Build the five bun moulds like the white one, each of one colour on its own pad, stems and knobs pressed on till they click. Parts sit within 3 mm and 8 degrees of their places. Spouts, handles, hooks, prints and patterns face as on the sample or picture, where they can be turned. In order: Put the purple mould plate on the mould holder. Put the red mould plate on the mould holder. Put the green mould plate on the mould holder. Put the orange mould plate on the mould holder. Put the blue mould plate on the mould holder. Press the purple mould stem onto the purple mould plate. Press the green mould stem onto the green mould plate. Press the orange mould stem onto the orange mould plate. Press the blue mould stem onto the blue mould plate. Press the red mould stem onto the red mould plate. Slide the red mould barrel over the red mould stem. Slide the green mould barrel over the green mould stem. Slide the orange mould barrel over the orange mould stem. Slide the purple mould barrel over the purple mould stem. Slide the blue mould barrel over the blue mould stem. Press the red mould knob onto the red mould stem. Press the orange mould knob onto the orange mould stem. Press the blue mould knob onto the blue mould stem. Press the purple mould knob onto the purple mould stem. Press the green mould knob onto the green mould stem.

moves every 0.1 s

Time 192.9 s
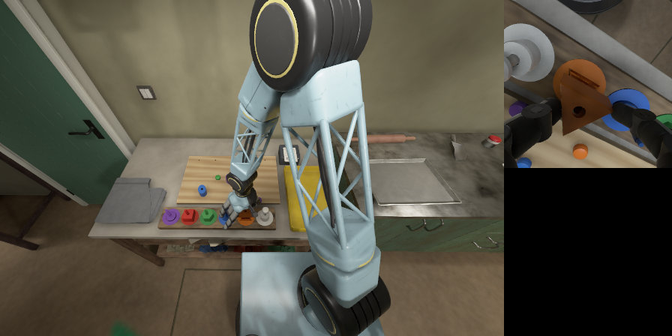C551 R488698349498600502412499453050t500462676i530603674m500535678r470595677e515519323

R500506503498501501500
R500512505496501501500
R501516505496501501500
R500517502
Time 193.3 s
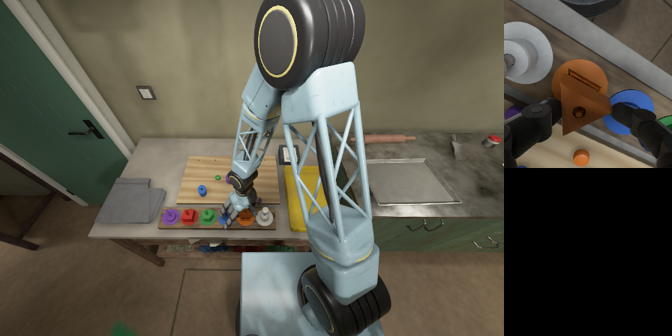C551 R488702350497600498411497454050t500462676i530603674m500535678r470595677e517523330

R500517500
R500517500
R501514500
R500511500
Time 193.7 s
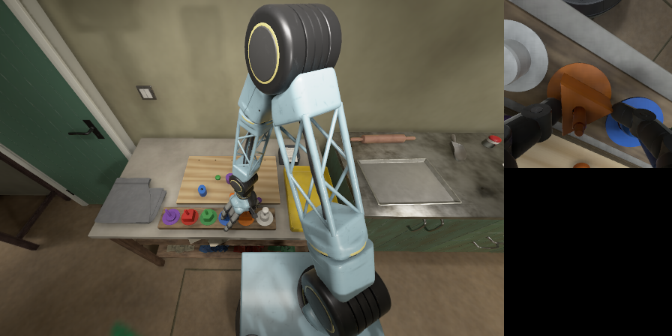C551 R488710350496600497411496455050t500462676i530603674m500535678r470595676e513528335

R500506499
hold
hold
Rt500509498i500504498m500487497
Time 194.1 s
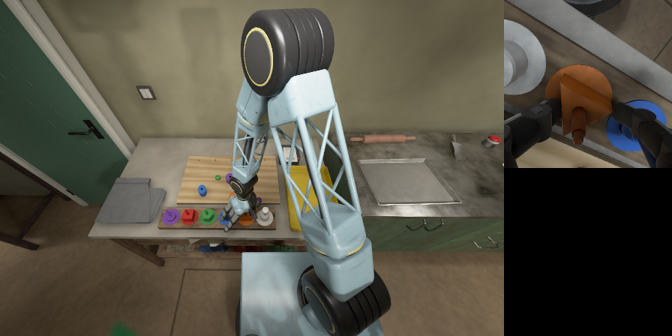C551 R488711350496600498411496455050t500462676i530603674m500535678r470595676e512529336

R500499500t500503499i500501499m500495499
Rt500499500i500499500m500501500
Ri500499501
Rt500499500i500496502
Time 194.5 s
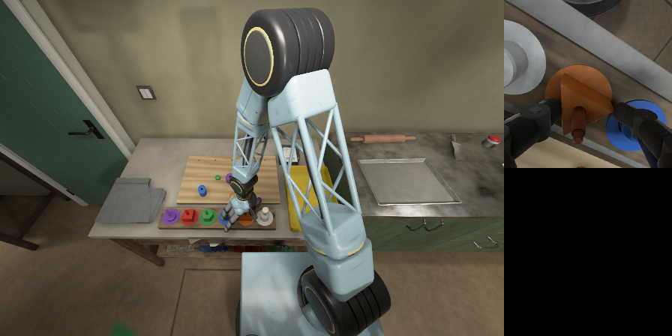C551 R488711350496600498411496455053t500460676i530603673m500537678r470595676e512529336

Rt500499500m500501500
Rt500497500i500503498m500503500r500504498
Rt500493500i500512493m500507500r500512493
Rt500495500i500516489m500506500r500517491
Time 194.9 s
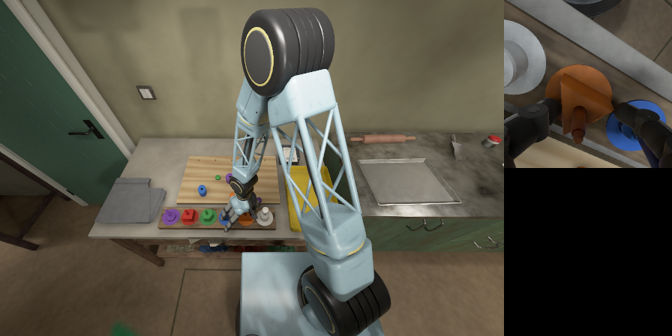C551 R488711350496600498411496455059t500457676i530605672m500540678r470599674e512529336

Ri500516488m500503500r500516490
R500498501m500501500r500515489
R500490501t500498500i500510492m500502500r500506495
R499482505i500509492r500507494
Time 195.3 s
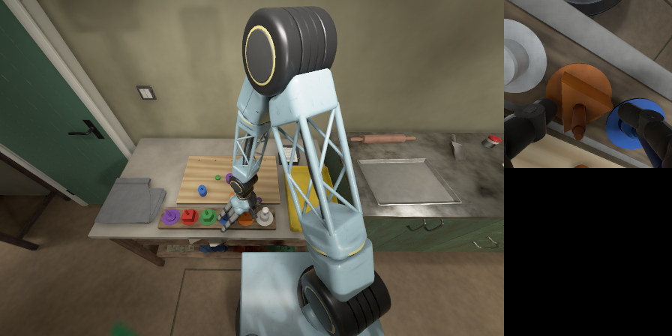C551 R488709350496600498411496455066t500454676i530618663m500544678r470614666e513528335

R495476516500501500500i500505496r500506495
R490475529500502499500i500505496
R486482540500502499500
R483490547501502499500
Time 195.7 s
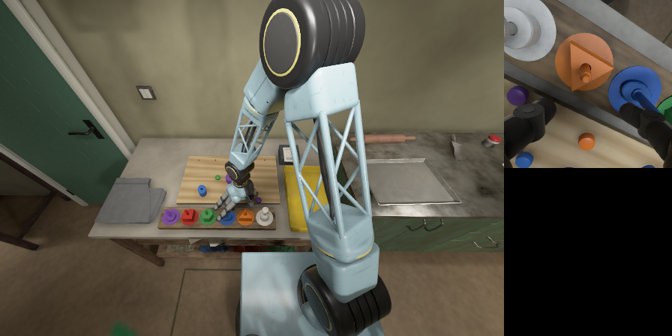C551 R484700361497600498410497457068t500453676i530623659m500545678r470616664e520524333

R482497551501502499500r500505496
R482500551500503499500
R482501550r500505496e493517519
R483501550501502500500r500505495e491518517
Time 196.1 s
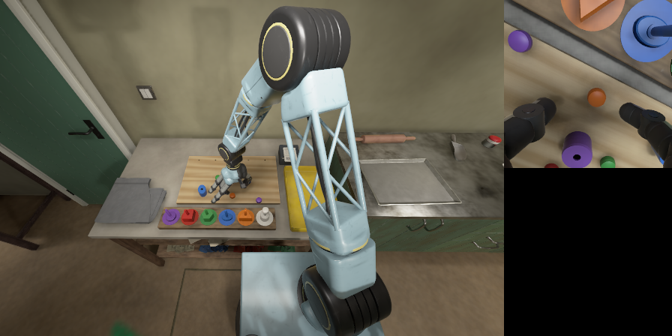C551 R477699383499600498409498460068t500453676i530623659m500545678r470620661e519531341

R482502550502502500500r500504496e492520518
R483504550502503499500r500504496e492522520
R484508546r500503497e490524521
R486513539501502500500
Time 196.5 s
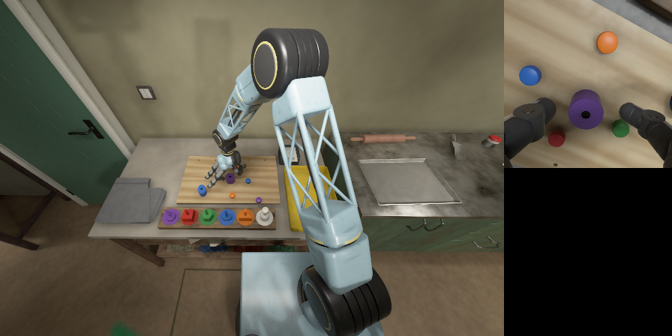C551 R470701404500600499407499463068t500453676i530623659m500545678r470620661e515540350

R491516524
R497515510501501500500r500503497
R500509502r500503497
Rr500503497
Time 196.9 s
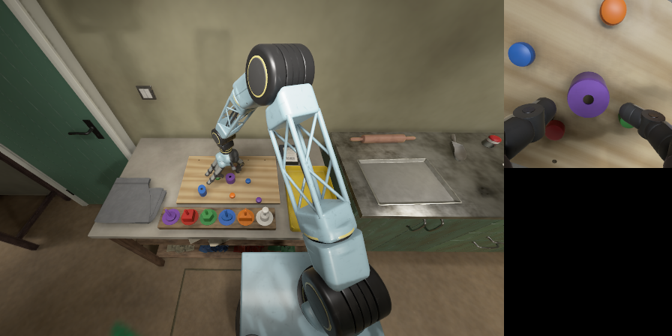C551 R468707410500600499407500464068t500453676i530623659m500545678r470618663e513547355

Rr500507494
hold
R500500500t500501500i500502498m500499500
R499505500
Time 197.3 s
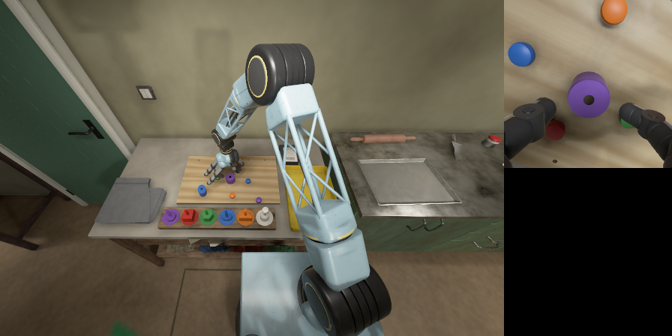C551 R468707410500600500407500464068t500453676i530623659m500545678r470624658e513547355

R499511499
R499516499i500503497
R500517499
R500514500
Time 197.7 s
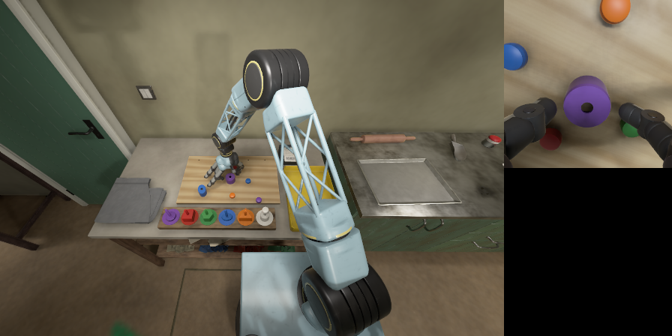C551 R468712410500600500407500464067t500454676i530622659m500544678r470625657e511550357

R500509500501500500500
hold
hold
hold
